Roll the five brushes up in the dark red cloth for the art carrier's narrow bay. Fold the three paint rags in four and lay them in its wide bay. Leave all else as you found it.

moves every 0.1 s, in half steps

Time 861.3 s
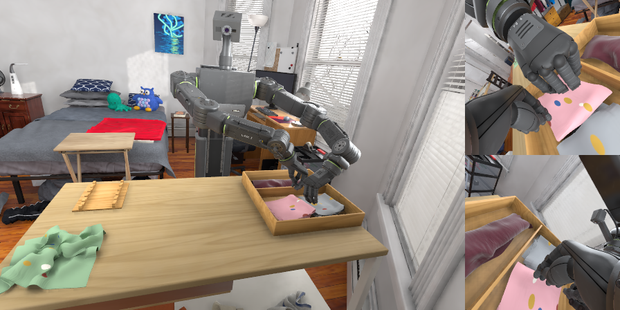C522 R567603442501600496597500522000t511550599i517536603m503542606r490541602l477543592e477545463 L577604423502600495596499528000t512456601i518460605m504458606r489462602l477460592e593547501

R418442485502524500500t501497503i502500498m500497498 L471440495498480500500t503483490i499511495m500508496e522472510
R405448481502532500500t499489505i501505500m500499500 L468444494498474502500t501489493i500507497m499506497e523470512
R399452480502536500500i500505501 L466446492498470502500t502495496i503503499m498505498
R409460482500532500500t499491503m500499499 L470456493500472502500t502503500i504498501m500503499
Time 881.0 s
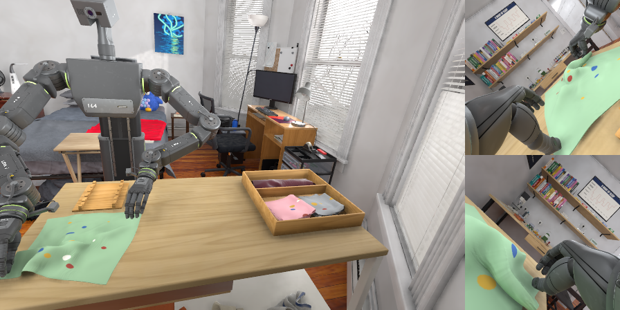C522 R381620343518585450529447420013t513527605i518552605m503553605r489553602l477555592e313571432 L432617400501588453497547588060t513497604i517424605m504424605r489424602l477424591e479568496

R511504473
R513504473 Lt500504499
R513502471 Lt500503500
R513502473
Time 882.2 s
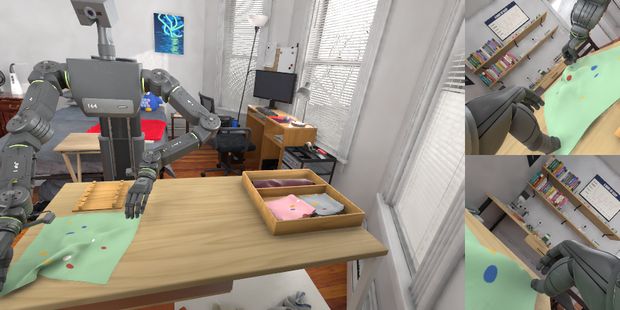C522 R387620332518585450529447420016t513524605i518552605m503553605r489553602l477555592e340565432 L432618400501588453497547588059t513496604i517424605m504424605r489424602l477424591e479568496

R498502502t499496501 Lt500501500
Rt500496501
Rt500496501
Lt499501500
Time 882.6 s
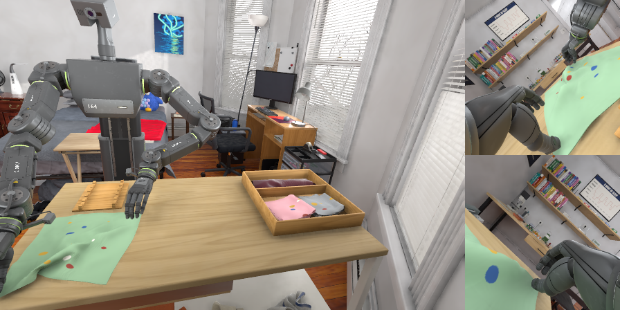C522 R387620331518585450529447420015t512525605i518552605m503553605r489553602l477555592e340565432 L432618400501588453497547588059t513496604i517424605m504424605r489424602l477424591e479568496

Rt500496501
hold
Rt500496501e527486505
hold
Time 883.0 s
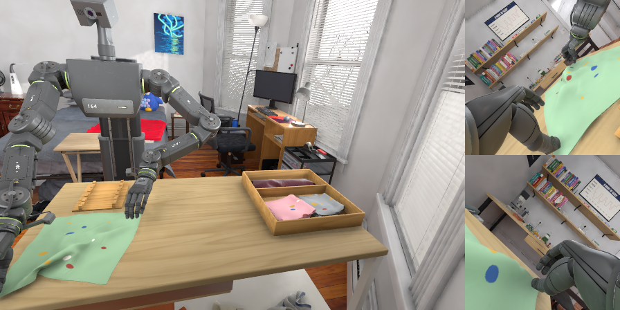C522 R387620331518585450528447420014t513526605i518552605m503553605r489553602l477555592e341564432 L432618400501588453497547588059t513496604i517424605m504424605r489424602l477424591e479568496

R498496502498500500500t500492500i500504500m500503500r500504500l500503500e513494502 L498498500t499499501i500502500m500502501r500502500l500501501
R498488502498500498500t500486500i500510500m500509500r500509500l500509500e462514495 L498492500
R496482509500500500500t501478499i500514500m500514500r500512500l500513500 L498484498m500502500
R491474518t501472498i500517500m500516500r500515500l500517500 L500474498500500498500l499500500
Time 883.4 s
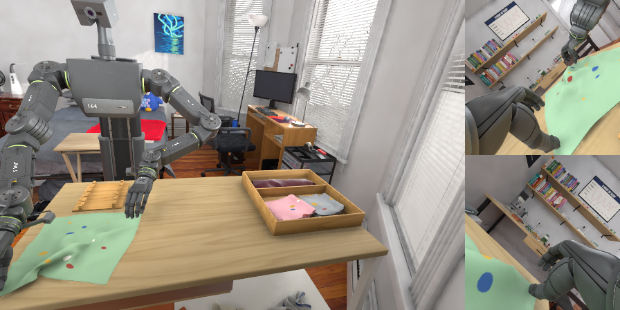C522 R387618331518584449528446421039t513512605i518564605m503564606r489563603l477566592e339565431 L432617400501588453497547588056t512495605i517426605m504426605r489426602l477425592e479567496

R489472528t501475497m500513500r500512500l500510500 L499470496502500498500
R490470534506500501500t500482497i500507500r500508500e421512492 L500474490504500499500l500499500
R491472538509502502500t501490498l500502500 L501482482508500501500
R492474544515502505500t499507501 L500486469514502501500
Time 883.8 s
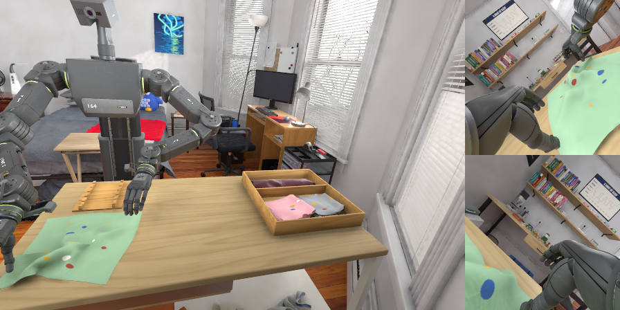C522 R386614336517586452528449419070t514491602i518573605m503574605r489573603l477575592e324567430 L432613398502590456497544590056t512495605i517426605m504426605r489426602l477424591e480565494

R491478552522504508500t499512502 L501488459520502500500
R491480559528504509500t499512502 L501488451524502500500
R491484563532504510500 L500488447526502499500
R491486563532504510500 L501490449529502501500
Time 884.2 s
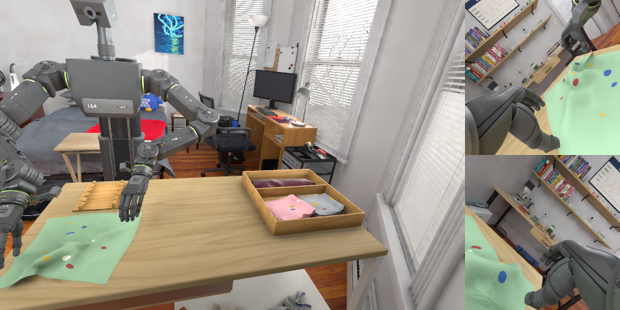C522 R385611346511593465528463411057t513504604i518573605m503574605r489573603l477574592e315565428 L432612390501595468499532595056t512495605i517426605m504426605r489426602l477424591e478560486

R491490561532504510500 L501492451529500501500
R491496559532504510500t500501500 L500496457529500501500
R491502559532504510500e490482492 L499500462529500501500t501500500e466464439
R490508557534506510500 L499506464528500499500e463466442
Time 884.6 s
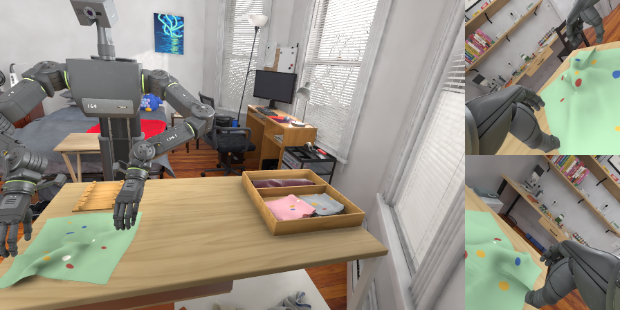C522 R383611356505598482528481406056t513505604i518573605m503574605r489573603l477574592e311563427 L432612383500599484499516599056t512495605i517426605m504426605r489426602l477424591e474554476

R491510552532506508500 L500508467526500499500
R492512542528504507500 L499508474522500500500
R494508532521502506500 L501506482516500501500
R495504519
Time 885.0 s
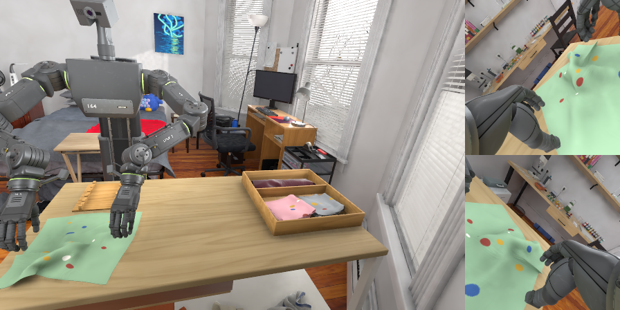C522 R381613363501600497526497404056t513505604i518573605m503574605r489573603l477574592e310562427 L433613379500600497499503600056t513495605i517426605m504426605r489426602l477424591e468551469

L499500496504500499500
L498498500
L498498502
hold
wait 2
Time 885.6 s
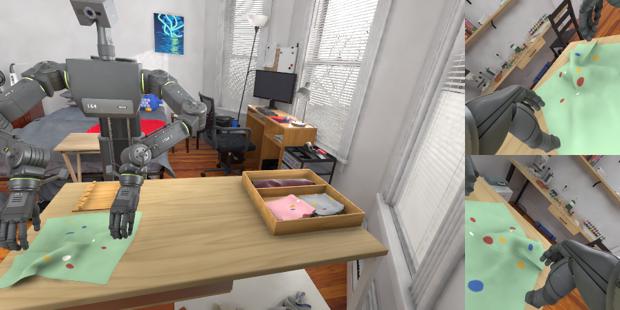C522 R381613364500600498526498403056t513505604i518573605m503574605r489573603l477574592e310561427 L433613379500600498499502600056t513495605i517426605m504426605r489426602l477424591e467550468

R499496494496500499500t500502500i500499500m500499500l499500500 L499496494496498501500t500501500m500501500r500501500l500501500
R499492486491500498500t500507500i500493500m500493500r500494500l500495500 L499494482490498500500t500496500i500506500m500507500r500507500l500507500
R500486469483498495500t500513500i500488500m500488500r500489500l500490500 L498492466482496499500t500490500i500512500m500512500r500512500l500512500
R500482457474496493500t500512500i500488500m500488500r500489500 L499488449473494499500i500512500m500512500r500512500l500511500
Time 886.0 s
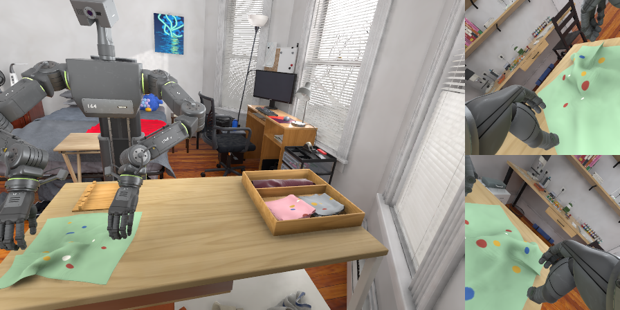C522 R382612360502600493527492404038t513514604i518565605m503565606r489566603l478566593e310561427 L433613375500600492497508600042t513489605i517434606m504435605r489435602l477434592e466551467

R500478447468494490500t500511500i500488500m500487500r500488499 L498486437467492498500t500491500i500512500m500512500r500512500l500511500
R500478443465494488500t500510500m500492500l499495499 L498486433463492499500t500490500i500511500m500510500r500510500
R500482445466494490500i500495500m500494500r500494500l499491500 L498490435463492497500t500489500i500506500m500505500r500505500
R499488449468496490500t500503500i500496500m500496500r500495500l500496500 L499492439467494498500t500497500m500501500r500504500l500504500
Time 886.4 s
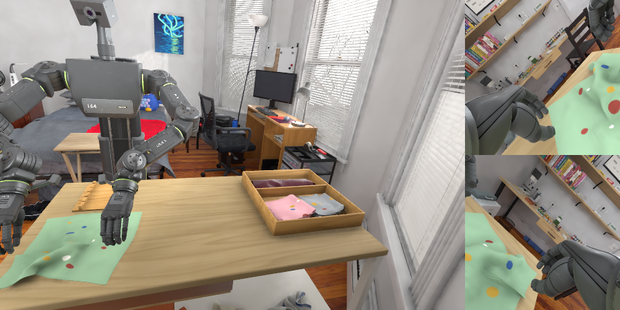C522 R382609350508596474529473408018t513525605i518555605m503555606r489556602l477558592e310562427 L433611363502596473493527596019t513478605i517446606m504445605r489445602l477442592e461555465

R500498455470496491500t500502499m500498499l500495500 L498500447471494497500t500489497i500508498m500505499
R501508461472496491500t501511496i499492498m500495498r500498500 L500508455475496497500t500497500i500502500m500502500l500502500
R502522465474496493500t500502499i500498499m500499499 L501518461477496498500t500490498i500504499m500502500
R502532469476496492500t501507498i500496498m500497499 L502526465477496498500t500501501i500497501
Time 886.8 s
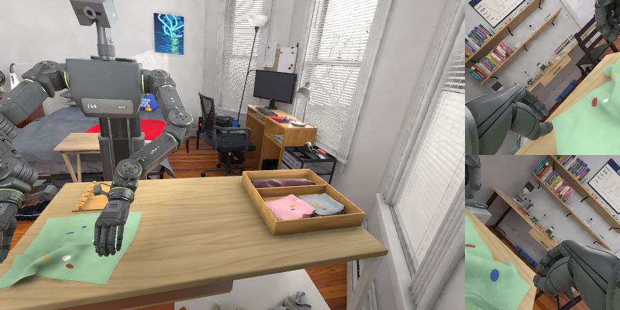C522 R382611343513591460529458414007t513530602i517549604m503551604r489553602l477555592e312565428 L433612355504592460491540591009t513471604i517450605m504448605r489447602l477445592e454560463

R501538471478496492500t501510497i500495498m500497499 L500530469479496498500m500499500
R502540477480496493500t501511496 L501532473481496497500
R501534484485498495500t500507498 L500528480
R500526490489498496500t499489504i500506502m500504502 L500522488492498499500
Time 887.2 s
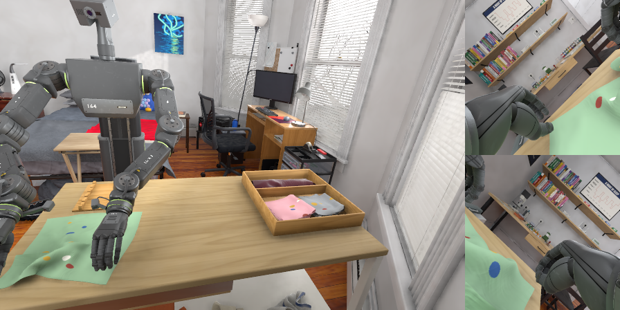C522 R383617338517586452529449419000t514538601i517547603m503548603r489553602l477555592e318570431 L433617349506588452490548587013t513473605i517447606m504447605r489447602l477445592e445565461

R499514496 L499512496
R500506500
hold
L500498502498500498500
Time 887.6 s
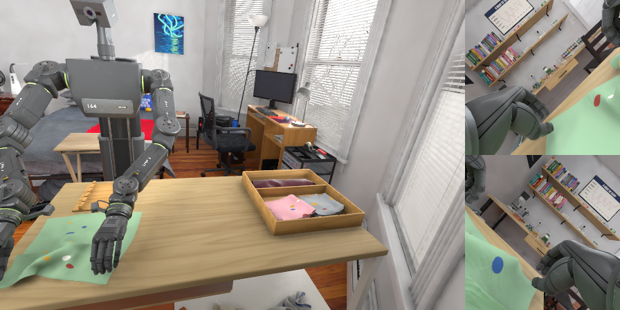C522 R383618337518585450529447420013t513527604i517552605m503552605r489553602l477555592e320572432 L433618349506587451490549586013t513474605i517447606m504447605r489447602l477445592e442566460

hold
hold
hold
L499496504
hold
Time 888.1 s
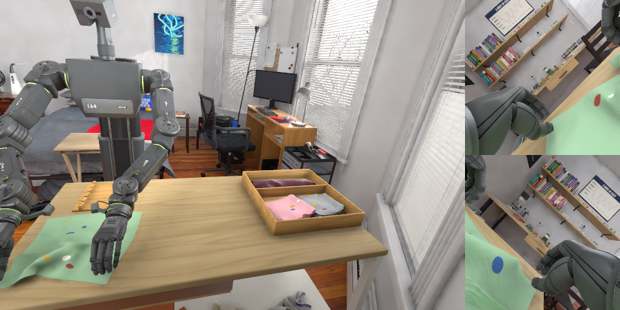C522 R383618337518585450529447420013t513526604i517552605m503553605r489553602l477555592e320572432 L433618349506587450490550586013t513474605i517447606m504447605r489447602l477445592e441567460

hold
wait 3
R499496504 L499496506
hold
hold
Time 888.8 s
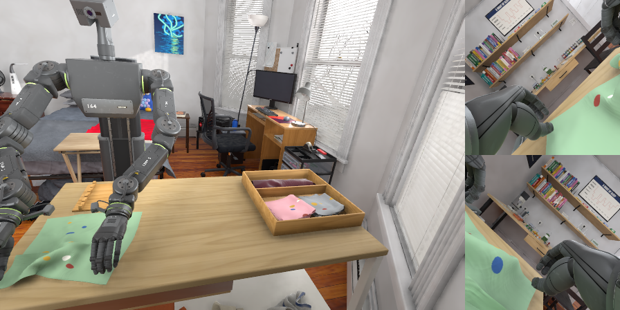C522 R383618338518585450529447420013t513526604i517552605m503553605r489553602l477555592e320572432 L433618349506587450490550586013t513474605i517447606m504447605r489447602l477445592e442567461

R498498502
R498498502
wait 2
R498500502 L500500502
R498504502 L500504502
R498508502 L499508504
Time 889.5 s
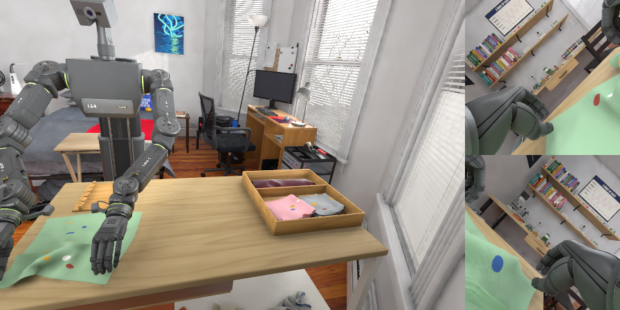C522 R383619337518585450529447420013t513526604i517552605m503553605r489553602l477555592e320572432 L433619349506587450490550586013t513474605i517447606m504447605r489447602l477445592e442567461

R499510504 L499510504
R501510504
R501510504
R501508504
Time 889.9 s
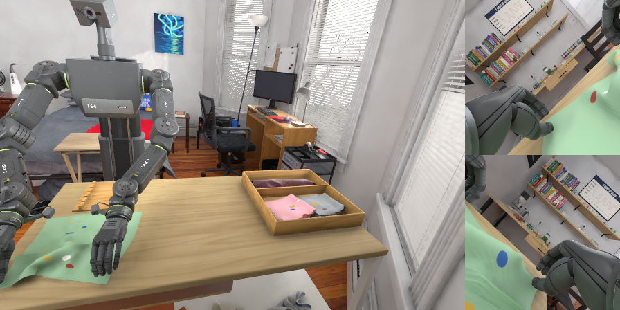C522 R383620338518585450529447420012t513528604i517552605m503553605r489553602l477555592e321572433 L433620349506587450490550586013t513473605i517447606m504447605r489447602l477445592e440568461

R498508502 L501500504
R498504502t500497501 L500502502
L500502502
Rt500494501
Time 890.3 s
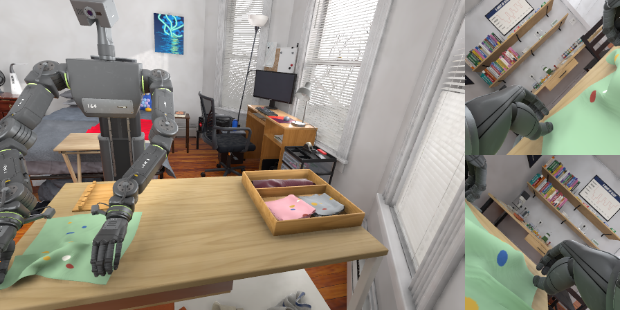C522 R383621338518585450529447420010t513530603i517552605m503553605r489553602l477555592e322573433 L433620349506587450490550586012t513472604i517447606m504447605r489447602l477445592e440568460

Lt499502500
Rt499493502
Rt499492502 Lt499503500
Rt499491502
Lt499503500
Rt499490502 Lt499504501
Rt499490502
Rt499489502
R498502502 L501502504
Rt499488502 Lt499505501
Rt499487502
R498502502
R500502500t500487502 L504500501
R502502498 L509500502t499506501
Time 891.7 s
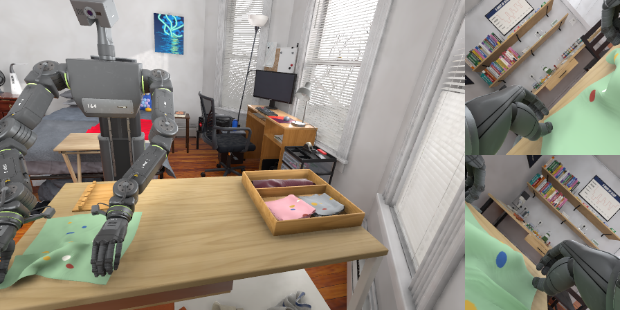C522 R383620338518585450529447420012t513527604i517552605m503553605r489553602l477555592e322573433 L433620349506587450490550586012t513472604i517447606m504447605r489447602l477445592e439568460

R503502495t500487502 L513500504t499507502
R505504493 L517502505
R506504491 L521502504
R508504488 L525504503t499507501
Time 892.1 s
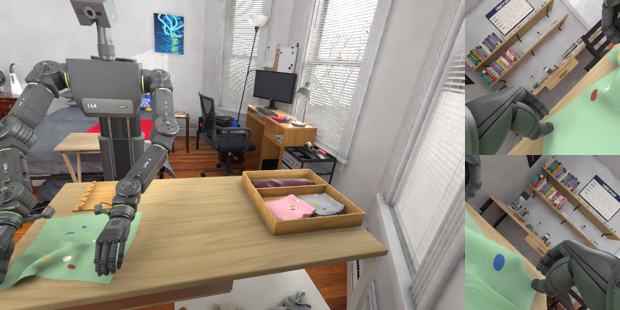C522 R383620337518585450529447420015t512524605i517552605m503553605r489553602l477555592e324572432 L435620350506586450490550586013t513473605i517447606m504447605r489447602l477445592e440568461

R510504486 L527504501t498507501
R510504486t500491501 L527504503
R510502488t501492501 L527502503
R508502488 L527502503t497508501
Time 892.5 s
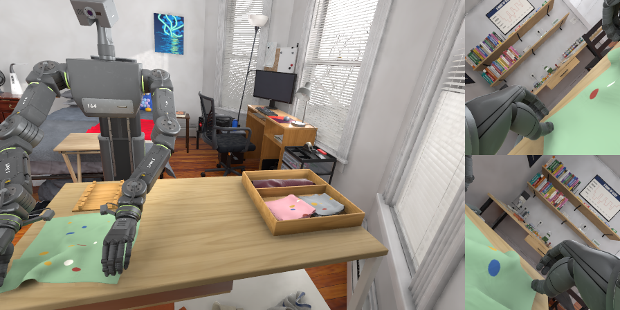C522 R385620334518585450529447420016t512523605i517552605m503553605r489553602l477555592e330569432 L439620350506586450490550586013t514473605i517447606m504447605r489447602l477445592e442567461

R508502490t501493501 L525502503
R506502491t501494501 L523504504
R505500495t501495501 L521502504t497508501
R503500495t501495501 L517502503t496508501
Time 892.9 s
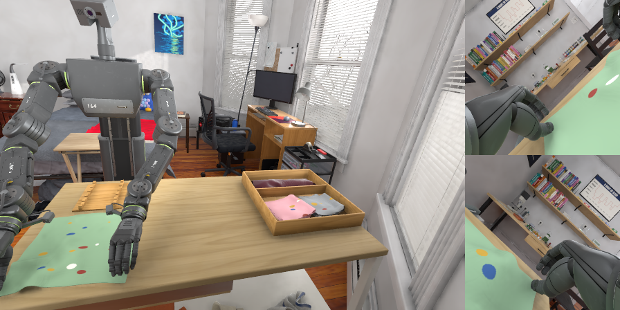C522 R386620332518585450529447420017t512523605i517552605m503553605r489553602l477555592e336567432 L443620350506586450490550586013t514473604i517447606m504447605r489447602l477445592e443567461

Rt501496501
Rt501497501
Rt501497501
Rt501497501
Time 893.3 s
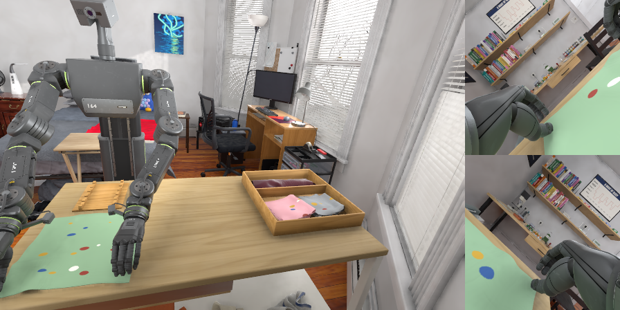C522 R387620332518585450529447420015t513524605i517552605m503553605r489553602l477555592e339565432 L444620350506586450490550586014t512474604i517447606m504447605r489447602l477445592e444567461

Rt501497501
Rt501498501
hold
Rt501498500 Lt498508501
R499494504t500492500i500505501m500505500r500505500l500505500 L503498504t498515500i500494499m500495500r500494500l500495500
R499488504t500485499i500511500m500511500r500510500l500509500 L503490504t498522500i500489500m500489500r500490500l500490500
R497478507t500478499i500516500m500515500r500515500l500513500e463518499 L501482506500498500500t499530499i500484500m500485500r500485500l499485500
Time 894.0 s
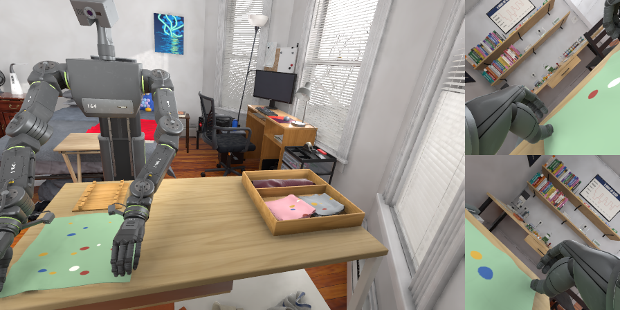C522 R387619331518585450529447420023t513521605i517557606m503557605r489558602l477559592e338566432 L444620350506587450490550586023t512478604i517442605m504442605r489442602l477440592e445566462

R496472511t500473498i500517500m500516500r500512500l500515500e455518500 L499474508t500534497i500484500m500484500r500487501l500486500
R495468515500502500500t501476497r500511500e449518499 L497474515502498502500t500530496i500490500r500488500l501491500
R492472522504502501500t500483497r500507500 L496476521504498501500t501523495
R494478534511504504500t500501500l500502499 L491480530511496502500t501512497l500498499
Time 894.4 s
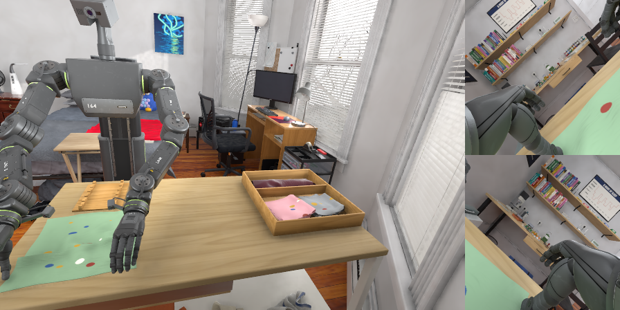C522 R387615333517585450528447420067t514493602i518573606m503573605r489572602l477574592e329569432 L444616351507587451489549586071t511511601i518427606m504427605r489427602l477426592e450565463

R493482548518504507500t500510502 L489480541517496503500t502495501
R493484560524504508500t499511502 L489480551521494504500t501484504
R492488569528504509500t499507501 L488482557525494505500t500483504
R492490569532504510500 L487488559527494505500
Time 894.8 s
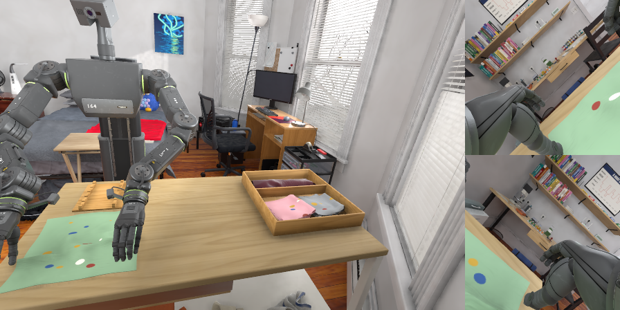C522 R385613341513591460528458414058t513503604i518574606m503573605r489574602l477573592e319570431 L443613359506592461485540590061t513501604i518427606m504426605r489426602l477427592e459561467

R492494567532504510500t500502500 L488490555529494505500e532468506
R493496560530504511500 L488496553529494505500e523470502
R492500556528504509500 L489500549527494505500t500499500
R493506552528504509500 L488506547527492505500
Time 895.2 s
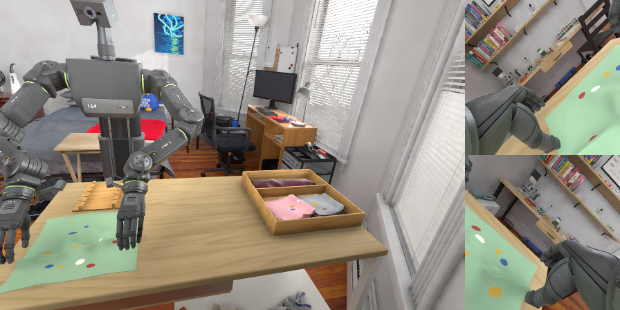C522 R384612352507597476528475407056t513505604i518574606m503573605r489574602l477573592e314569431 L441613368505597476481525595056t513496605i518427606m504426605r489426602l477427592e464557468

R493514550528504507500 L488514545527492505500
R495518548528504507500 L490518543527492505500
R494520544525504505500 L489520539525494505500
R495518538521502506500 L492518534521494504500
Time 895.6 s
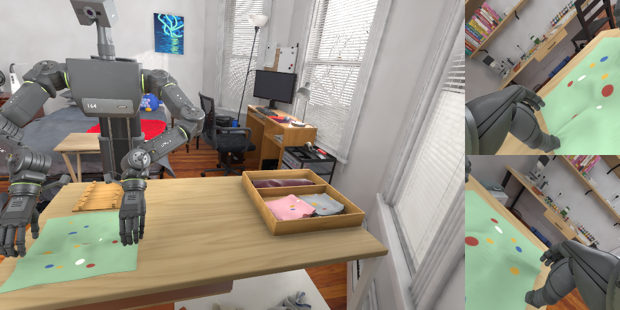C522 R383615360502600491526490404056t513505604i518574606m503573605r489574602l477573592e313570431 L439616375503600491476510597056t513495605i518427606m504426605r489426602l477427592e465556468

R495514529517502505500 L493514526515496503500
R497510519 L495510517511496502500
hold
hold
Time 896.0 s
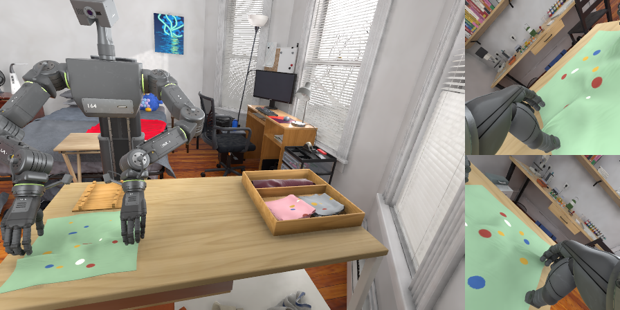C522 R382618364500600498526498403056t513505604i518574606m503573605r489574602l477573592e314570431 L438618378501600498474502596056t513495605i518427606m504426605r489426602l477427592e465556468

hold
R498498502
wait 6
Rt500502500r500498500l500501499 L497498507
R501500504t500507500i500497500m500498500 L499496514
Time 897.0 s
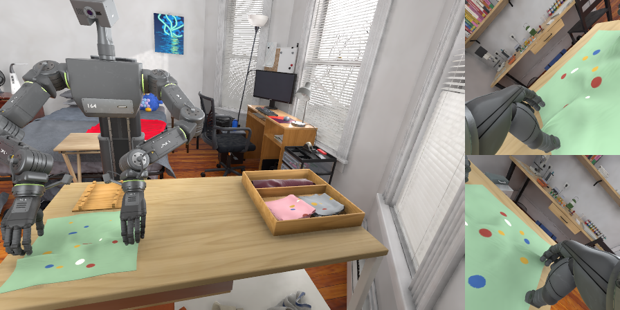C522 R382618364500600498526498403055t513506604i518574606m503573605r489573602l478572593e314570431 L438618379501600498474502596056t513495605i518427606m504426605r489426602l477427592e465556468

R503500504t500502500i500499500 L498494521
R505502505t500505500i500498500 L497494527
R505504505t500498500l499503499 L497502525
R503508504 L496510521
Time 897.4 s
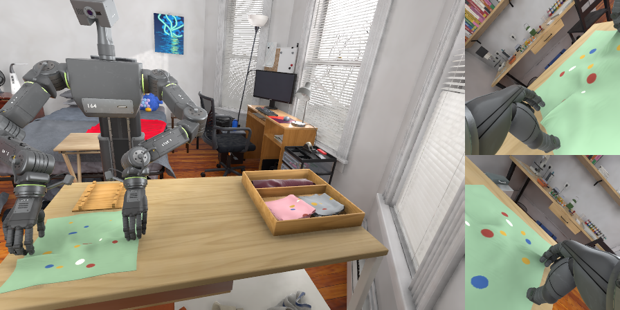C522 R383618365500600498526498403049t513509604i517572606m503571605r489572602l478571593e314570431 L438618382501600498474502596056t513495605i518427606m504426605r489426602l477427592e467556471

R501510504 L496516513
R500512502 L497516507
R498510502 L499514504
R498508502 L498510502
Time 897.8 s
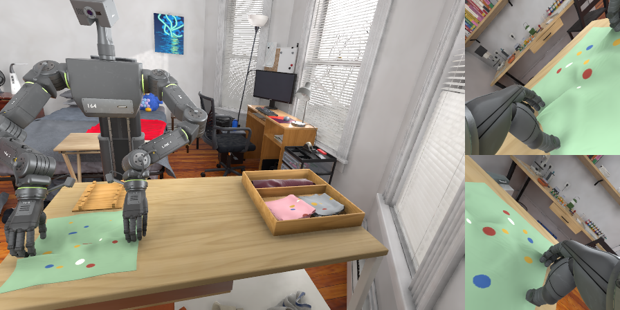C522 R383620365500600498526498403051t513508604i517571606m503571605r489572602l478571593e315571432 L437620383501600499474502596056t513495605i518427606m504426605r489426602l477427592e467558471

hold
hold
L498500502
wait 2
R500500502 L500500502
R500504502 L500502502
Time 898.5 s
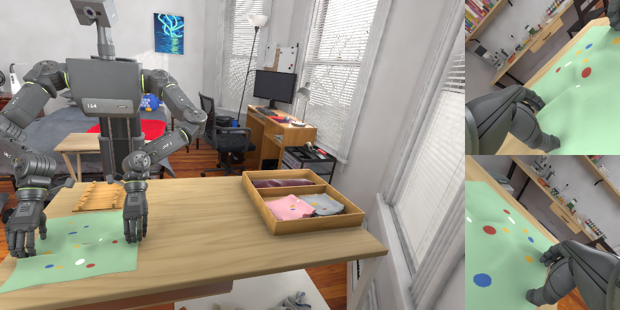C522 R383621365500600498526498403051t513508604i517571606m503571605r489572602l478571593e315571432 L437621383501600498474502596056t513495605i518427606m504426605r489426602l477427592e467558471

R498508502 L500504502
R498510502 L498504502
R498510500 L498504502t500498500i500501500m500501500r500505500l500501499
R498510500 Lt500492500i500504500m500503500r500506500l500503499
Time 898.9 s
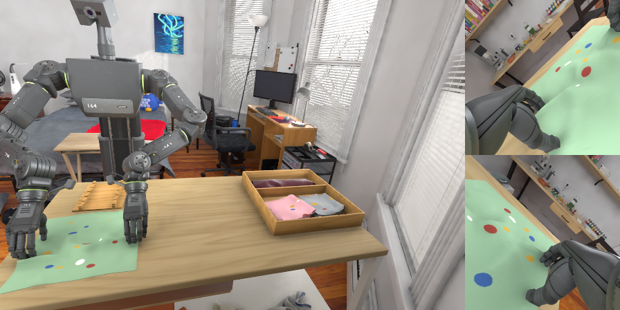C522 R383622365500600498526498403051t513508604i517571606m503571605r489572602l478571593e315571432 L437622383501600498474502596055t512495605i518427606m504426605r489427602l477428593e467558471

Rt500499500 Lt501487500i500507500m500504500
R498506502 Lt501490500i500505500r500504500l499502499
Rm500501500 Li500504500m500504500r500505500l499503499
Li500503500m500505500r500506500l500505500
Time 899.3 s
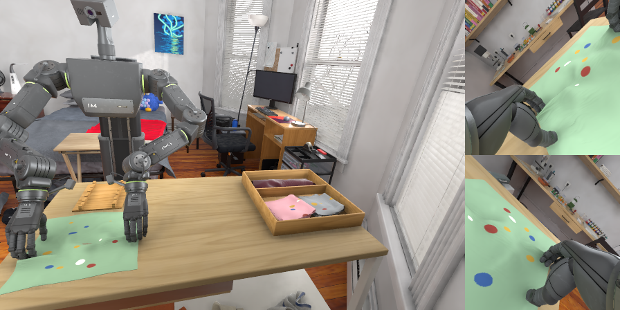C522 R383622365500600498526498403051t513508604i517571606m503572605r489572602l478571593e316571432 L437622384501600499474502596043t512487605i517433606m504431605r489433602l477432592e466558471

L500506500r500506500l500505500
L500504500t500498500i500502500m500503500r500505500l500504500
Rt500498501 Lm500502500l500503500
R498506500 Lr500502500l500503500
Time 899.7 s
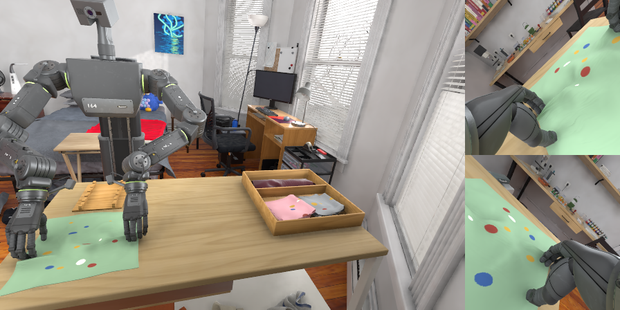C522 R383622365500600498526498403051t513508604i517571606m503572605r489572602l478571593e316571432 L437622383501600499474501596039t512487605i517436606m504435605r489440602l477438592e466559471

Li500501500m500502500r500502500
Ll500502500
Li500501500
Rr500498500 Li500501500r500501500l500501500
R498506502500500500500t500504500i500497500m500498500r500494500l499497499 Lm500501500
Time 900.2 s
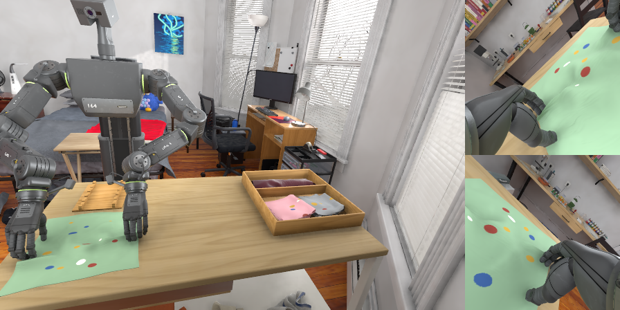C522 R383622365500600499526499403051t513508605i517571606m503572605r489571602l478571593e316571432 L437622383501600499474501596037t512487605i517437606m504437605r489442602l477440592e466559471

Rt500511499i500494500m500497500r500495500 L500504502500502500500r500499500l500499500
R498506500502500500500t501515498i500492499m500495499 Lm500499500r500496500l500496500
Rt501512498r500497500l500498499 L502504500500502502500i500499500r500494500l500494500
Rt501507499i500496500m500495500r500494500l500495500 L502504500
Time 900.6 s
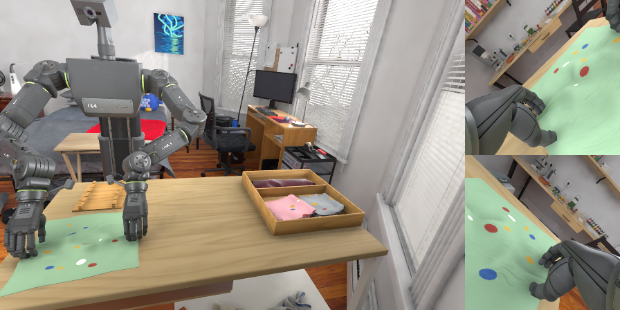C522 R383622365500600500526500403034t513519603i517564605m503567604r489566602l477567592e316571432 L437622383500600499475501597037t512487605i517437606m504437605r489438602l477436592e466558471

Rt500502500i500497500m500495500r500493500l500494500 Lt501498500
Rt500499500l500495500 Lt501497499
Rt499498501m500497500r500496500l500496500
Lt501496499
hold
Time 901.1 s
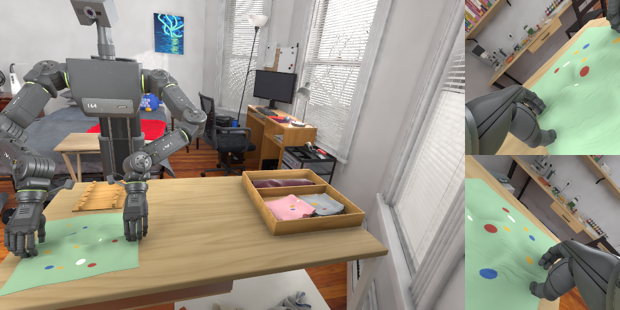C522 R383622365500600500526499403031t513519604i517562605m503563605r489558602l477560592e316571432 L437622383500600499475501597034t513484604i517437605m504437605r489436602l477435592e467558471

Rm500498500r500498500l500498500
Lt500499501i500501500r500501500l500501500
Rt500508498i500493499m500496499 Lt500496501i500505500m500504501r500505500l500505500
Rt502523493i500486497m500492498 L500504502
Rt504535484i500479494m500488497 Lt500495500i500506500m500505500r500505500l500505500
Rt504531484i499481494m500489497r500497500l500497500 Lt500494500i500506500m500506500r500505500l500505500
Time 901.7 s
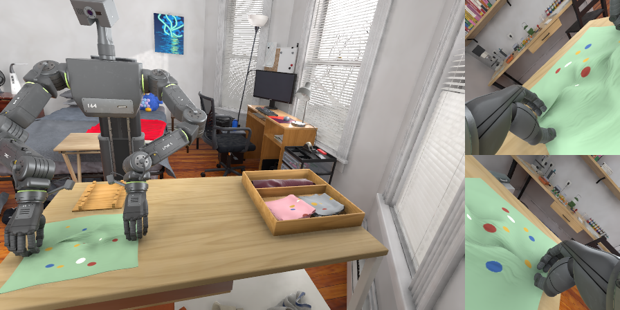C522 R383622365500600500526500403000t515539598i518549602m503555603r489557602l477558592e316571432 L437622383500600499475501597028t513482605i517442606m504440606r489441602l477440592e467558471

R500502502t502518490i499487495m500490498r500495500l500495500
R500504502t502511495i499488496r500494500l500494500 L500504502t500494500r500503500
Rt502507498i500489497m500497501r500495500l500495500 Lt501489497i500506498m500503498r500506500l500506500
Rt501502500i501492498r500495500l500495500 Lt502476492i500513496m500507498r500507500l500507500
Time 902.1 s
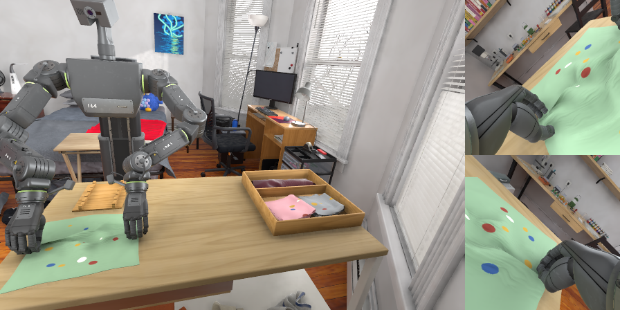C522 R383622365500600499526499403000t514544597i516549603m503546602r489551602l477552592e316571432 L437622384500600499475501597017t513477605i517447605m504446605r489446602l476444592e467558471

Rt500498502i501494499m500501502r500496500l500496500 Lt503474489i499515495m500508497r500506500
Rt500495503i500496500r500496500l500496500 L500502500t501486495i500508498m500504499
Rt500493504i500498501 L500502502t501495498i500505499m500501500r500503500l501503500
Rt500493503m500501501r500498500l500498500 L500504502t500498500i500503500m500499501
